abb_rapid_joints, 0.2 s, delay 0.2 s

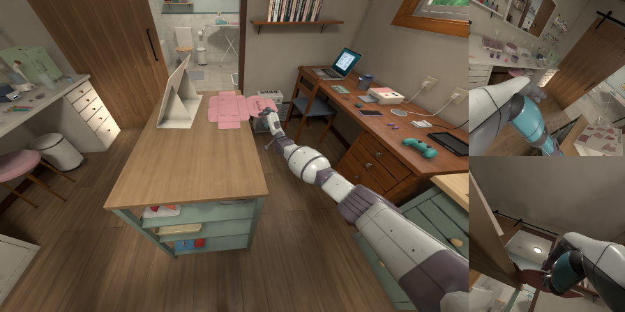R joints 72 29 -50 54 51 38 4, 1034 -261 13, 93 28 -22, 23 0 97, 0, tips 22 43 152, 31 61 154, 6 64 153. L joints 26 52 62 125 67 -93 85, 505 621 399, 73 -51 -44, -50 -85 17, 119, tips 21 13 152, 30 -130 154, 6 -130 154. Torso joints 429. Base. Head -6 46. Camera 220 -8 523, 69 -7 -72, -11 -99 0
T_ROB_R: MoveAbsJ [71.6,29.4,-49.5,53.5,50.9,37.7,3.8], vmax, fine, tool0;
T_ROB_R: g_MoveTo 0.0;
T_ROB_R: Set_thumb [22.1,43.1,152.3];
T_ROB_R: Set_index [30.9,61.1,153.8];
T_ROB_R: Set_middle [5.6,63.5,153.2];
T_ROB_L: MoveAbsJ [26.3,52.1,61.9,125.2,67.4,-92.8,84.7], vmax, fine, tool0;
T_ROB_L: g_MoveTo 119.0;
T_ROB_L: Set_thumb [21.4,13.5,151.9];
T_ROB_L: Set_index [29.9,-129.6,153.6];
T_ROB_L: Set_middle [5.8,-130.1,154.5];
Set_torso [428.8];
Set_base [0.0,0.0,0.0];
Set_head [-6.0,46.0];

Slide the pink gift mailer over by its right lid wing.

T_ROB_R: MoveAbsJ [60.7,36.0,-43.4,71.4,55.5,34.0,-4.5], vmax, fine, tool0;
T_ROB_R: Set_thumb [23.5,57.5,147.9];
T_ROB_R: Set_index [29.5,50.8,149.3];
T_ROB_R: Set_middle [5.9,60.6,151.9];
T_ROB_L: MoveAbsJ [26.3,52.1,61.9,125.3,67.3,-92.8,84.7], vmax, fine, tool0;
Set_base [-0.1,0.1,0.0];
Set_head [-6.2,46.0];
